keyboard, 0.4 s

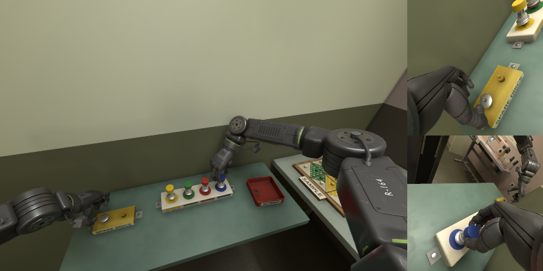R 68 471 411, 0 100 0, -76 0 -65, 21, tips 13 22 104, 20 55 106, 5 55 105, -8 34 53, -18 33 48. L -330 499 287, 0 100 0, -14 0 -99, 23, tips 13 -14 90, 14 -64 92, 5 -37 62, -8 -34 55, -18 -33 50. Base. Camera 1316, 0 56 83, 100 0 0

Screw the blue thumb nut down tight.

R> e19 x15 thumb 0 2 0 index 0 -1 0 middle 0 -3 0 ring 0 0 -1 little 1 0 -3
